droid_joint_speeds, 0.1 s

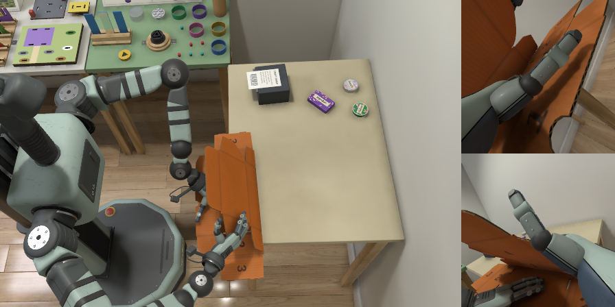R joints 101 55 38 106 -33 -14 -23, 496 -101 909, -15 95 -29, 98 19 12, 46, tips 98 35 41, 22 97 101, 3 90 105, -10 92 101. L joints 97 19 47 115 10 53 -51, 476 -6 764, 26 -14 -96, -84 45 -29, 81, tips 103 -20 37, 21 -121 80, 3 -131 83, -15 -123 80. Torso joints 657. Base. Camera 576 -541 2155, -5 47 -88, 100 -1 -5

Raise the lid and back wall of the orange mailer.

[0.04, 0.03, -0.07, 0.15, 0.06, 0.14, -0.16, 0.48, 0.000, 0.000, 0.000, -0.005, -0.009, 0.000, 0.000, 0.000, 0.000, -0.008, -0.021, 0.000, 0.00, 0.00, 0.01, 0.00, 0.01, 0.00, 0.01, 0.03, 0.000, 0.000, 0.000, 0.025, 0.009, 0.006, 0.011, 0.002, -0.006, -0.002, 0.025, 0.024, 0.000, 0.001, 0.001, 0.01]
